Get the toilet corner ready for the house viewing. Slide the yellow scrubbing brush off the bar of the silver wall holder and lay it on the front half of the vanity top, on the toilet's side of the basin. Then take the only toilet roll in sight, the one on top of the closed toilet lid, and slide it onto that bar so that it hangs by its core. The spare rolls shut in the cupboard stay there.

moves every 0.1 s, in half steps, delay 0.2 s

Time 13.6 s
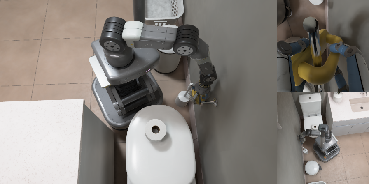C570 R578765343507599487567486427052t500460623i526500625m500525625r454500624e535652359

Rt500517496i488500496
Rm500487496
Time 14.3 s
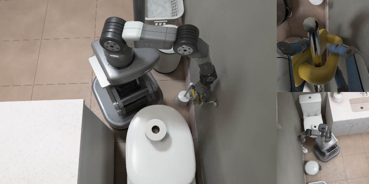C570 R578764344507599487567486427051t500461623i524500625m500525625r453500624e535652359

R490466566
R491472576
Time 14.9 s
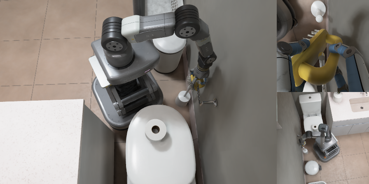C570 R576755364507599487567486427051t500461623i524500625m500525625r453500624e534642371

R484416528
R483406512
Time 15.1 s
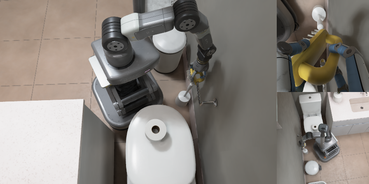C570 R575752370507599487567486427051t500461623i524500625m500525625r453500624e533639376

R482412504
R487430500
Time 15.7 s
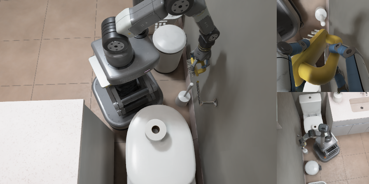C570 R571728375507599487567486427051t500461623i524500625m500525625r453500624e523619378

hold
hold
R490474489500502500500
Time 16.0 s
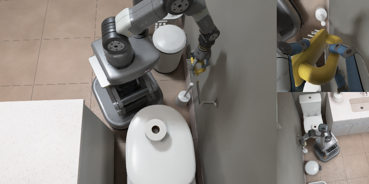C570 R571728375507599487567486427051t500461623i524500625m500525625r453500624e523618378

R481452475497504499500
R470442453496510495500
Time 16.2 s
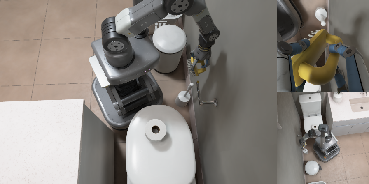C570 R571727374507599487567486427051t500461623i524500625m500525625r453500624e523618378

R462442435494514494500
R454446424494516494500
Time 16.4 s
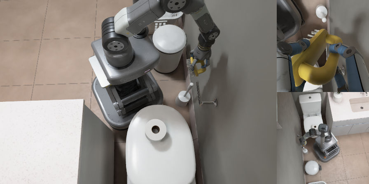C570 R569723372507599487566485426051t500461623i524500625m500525625r453500624e520614376

R449452420493518492500
R446456417491520490500
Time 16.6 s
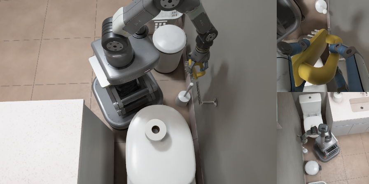C570 R564715363509598483560481423051t500461623i524500625m500525625r453500624e515609373

R441460416491520490500
R438464419491520490500
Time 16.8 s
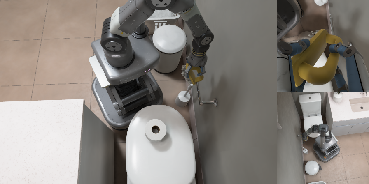C570 R558710353511597480554477419051t500461623i524500625m500525625r453500624e509604369

R437466422491522490500
R437466422491522490500
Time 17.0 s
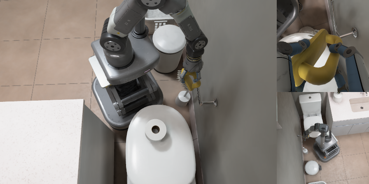C570 R551706344513596476547473416051t500461623i524500625m500525625r453500624e502600366

R435466422489520491500
R435466422489520491500
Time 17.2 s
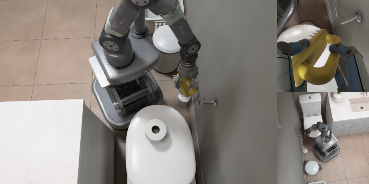C570 R544703335515595472539468413050t500461623i524500625m500525625r453500624e496597364

R434464420486520490500
R436462420484518490500
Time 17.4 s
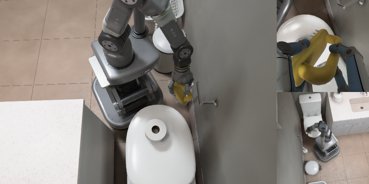C570 R539700329516594468533465412050t500461623i524500625m500525625r453500624e489594363

R437460422484518490500
R437458424484518490500
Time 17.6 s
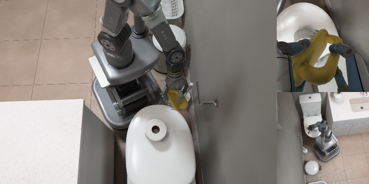C570 R530696318517591461523458412050t500461623i524500625m500525625r453500624e483593363

R438456425484518490500
R434454427482518491500
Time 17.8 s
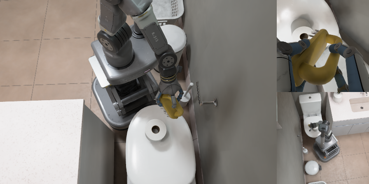C570 R523692309518588455516453413050t500461623i524500625m500525625r453500624e478591364

R433452429482516491500
R428448435482516489500
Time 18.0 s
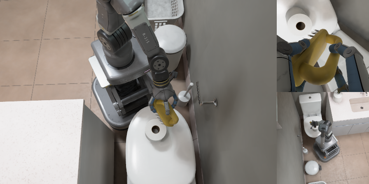C570 R516687301518584449508447415050t500461623i524500625m500525625r453500624e474591365

R425446438482518489500
R423444445481518487500
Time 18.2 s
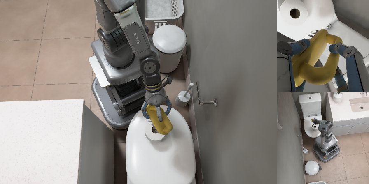C570 R510683295518581444503443418051t500461623i524500625m500525625r453500624e470590367

R424446453481516487500
R444458470487510492500
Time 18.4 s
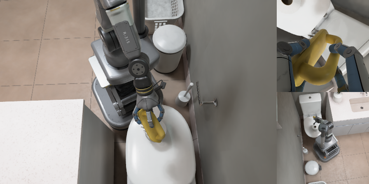C570 R500676287517575436493437423051t500461623i524500625m500525625r453500624e468590370

R465472484490506495500
R476480491494506496500
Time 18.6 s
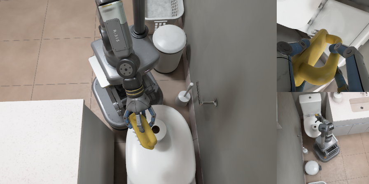C570 R492671283517570431486432428051t500461623i524500625m500525625r453500624e467590374

R477484493497504497500
R477484495497504497500e501500510
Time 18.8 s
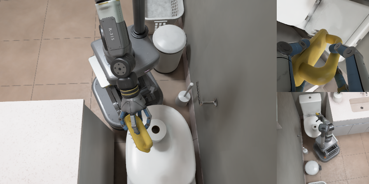C570 R489669281517568429484431430051t500461623i524500625m500525625r453500624e466590376

R477482495495504497500e501506515
R477486493495504497500
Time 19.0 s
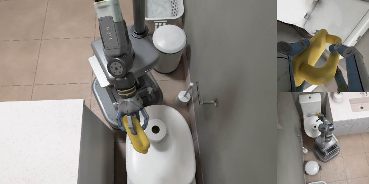C570 R487668280517567428482430431051t500461623i524500625m500525625r453500624e466590376

R472480490494504496500
R447466486489510491500
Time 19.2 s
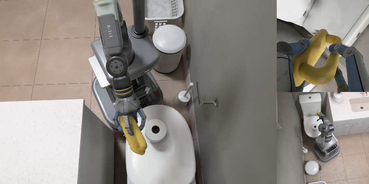C570 R484666280516565426480429433051t500461623i524500625m500525625r453500624e466590378

R421452484483514487500
R407450486482516485500
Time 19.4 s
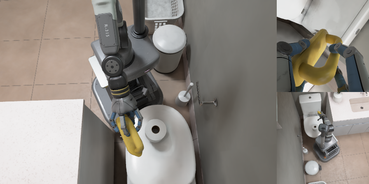C570 R481664279516563424478428435051t500461623i524500625m500525625r453500624e467591378

R402452490483516487500
R401458492485518486500
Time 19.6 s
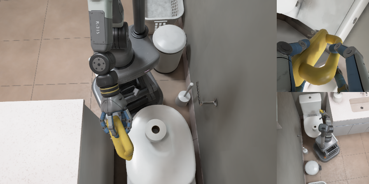C570 R471658277515557419470425441051t500461623i524500625m500525625r453500624e468591381

R399464493487518485500
R395472494489520485500
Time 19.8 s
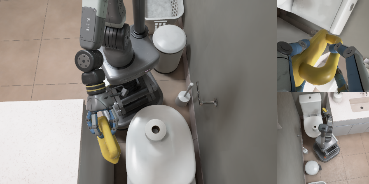C570 R460654276513552415463423448051t500461623i524500625m500525625r453500624e470591381

R393480495489520485500
R392490497489520485500
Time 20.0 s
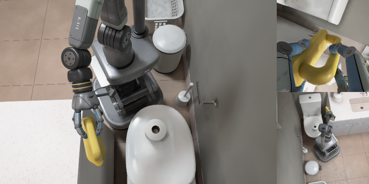C570 R449650275510547412455424454051t500461623i524500625m500525625r453500624e471591379

R391496502491520484500
R392506505491520484500
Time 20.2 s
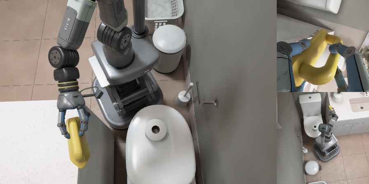C570 R440649275507544411449424458051t500461623i524500625m500525625r453500624e470590375

R396514509491520486500
R406524509490518489500
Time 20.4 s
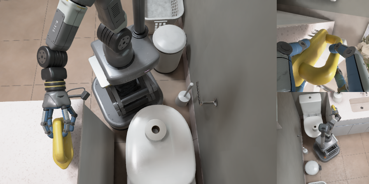C570 R425649276502540408440427467051t500461623i524500625m500525625r453500624e466590370

R420532511491516490500
R444536510494510494500
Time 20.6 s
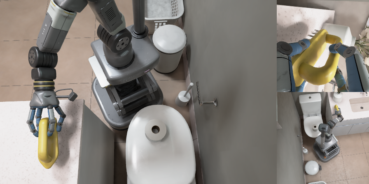C570 R414651277498537407435429473051t500461623i524500625m500525625r453500624e461591366

R468532506496506495500
R486520502
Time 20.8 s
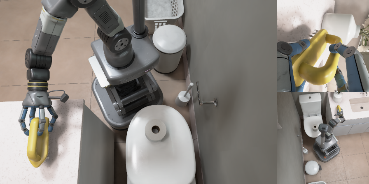C570 R406655278495534406431431479051t500461623i524500625m500525625r453500624e454592362

hold
hold
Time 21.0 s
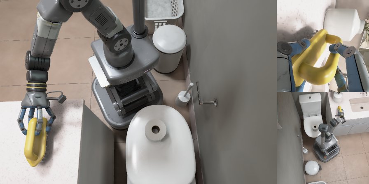C570 R403659279494533406429432481051t500461623i524500625m500525625r453500624e450593360

hold
hold
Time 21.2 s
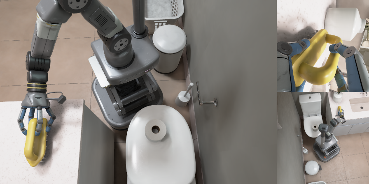C570 R403659278494533406430432481051t500461623i524500625m500525625r453500624e449594359

hold
R503500501
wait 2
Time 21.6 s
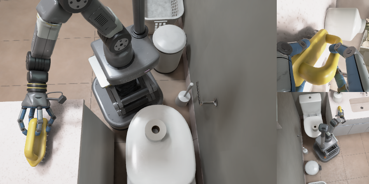C570 R403659278494533406430432481051t500461623i524500625m500525625r453500624e449594359

hold
R500500500
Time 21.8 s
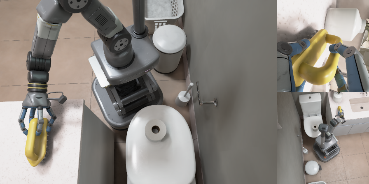C570 R403659279494533406430432481051t500461623i524500625m500525625r453500624e449594359

R500504500
R500508500
R500510500
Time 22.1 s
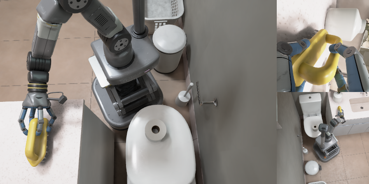C570 R403659278494533406430432481051t500461623i524500625m500525625r453500624e449594359

R501510502
R501508502
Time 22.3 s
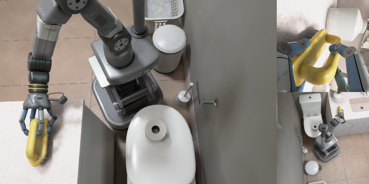C570 R403661278494533406430432481051t500461623i524500625m500525625r453500624e448594359

R499510503
R500496500
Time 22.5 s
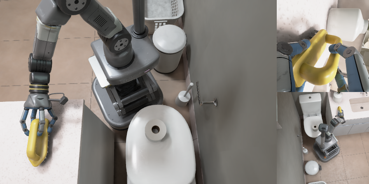C570 R403662278494533406430432481050t500462623i522500625m500526626r455500624e448594358

R500492500t500496501
Rt500494501i499500500m500491497
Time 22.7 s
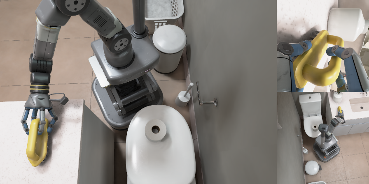C570 R403662279494533406429432481045t500464623i516500622m500523625r455500624e447595358

Rt500493501m500493498
Rm500497499r512499499
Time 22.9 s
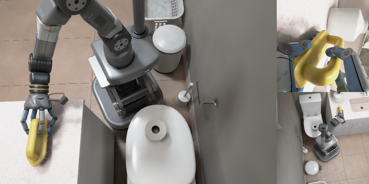C570 R403662278494533406430432480045t500462623i516500622m500521625r455500624e448594358

Rt500501500i495500498m500494498r510500499
Ri497500499m500497499r504500500
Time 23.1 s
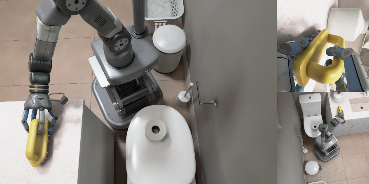C570 R403662278494533406430432480046t500458624i517500623m500517623r459500624e448594358

Rt500501500i500500499m500501500r499500500
Rt500498500i503500501m500505501r497500500
Rt500496500i506500501m500507501r496500500
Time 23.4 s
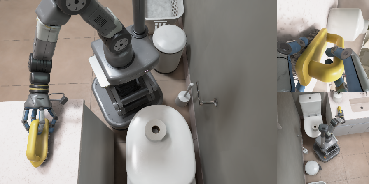C570 R403662278494533406430432481043t500457624i515500622m500514622r461500624e448594358

Rt500492500i514500501m500513501r492500500
Rt500482499i542500499m500535500r480500499
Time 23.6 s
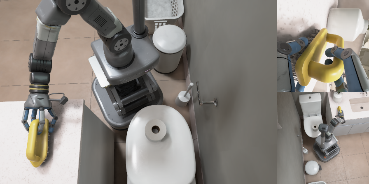C570 R403662278494533406430432481044t500457624i515500622m500514622r459500624e448594358

Rt500486499i547500496m500539499r484500499
Rt500494499i539500495m500534497r492500499
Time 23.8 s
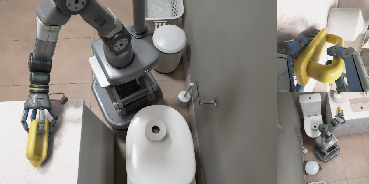C570 R403662279494533406430432481053t500453624i520500623m500520623r456500624e448594358

Rt500504499i512500498m500515498r501500499
Rt500505500i497500502m500503500
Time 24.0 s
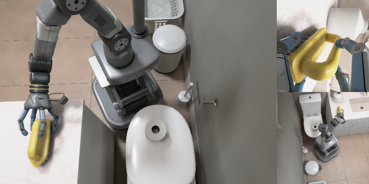C570 R403662279494533406430432481087t500442624i547500624m500542624r444500624e448594358

Ri492500503m500498501
Ri494500502r501500500
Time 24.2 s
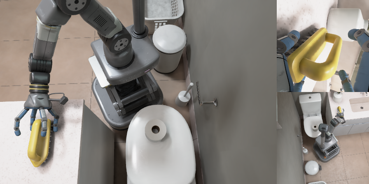C570 R403662279494533406430432481101t500442623i563500620m500557622r443500623e448594358

R500492506m500498500
R500476521
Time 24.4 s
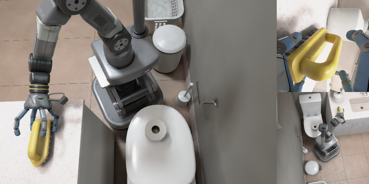C570 R403662279494533406430432481098t500445623i558500623m500556623r445500623e448594358

R503458535
R505450542
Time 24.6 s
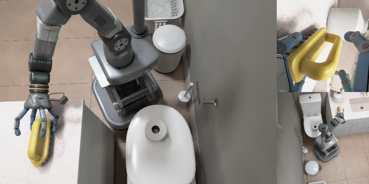C570 R403661279494533406430432481097t500445623i556500623m500555623r445500623e448594359

R517448541504496499500
R547450533508490498500
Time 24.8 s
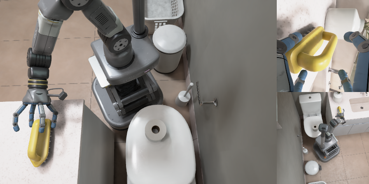C570 R404658282494533406430432481096t500445623i555500623m500555623r445500623e452593362

R576460522512486498500
R595476509514484498500
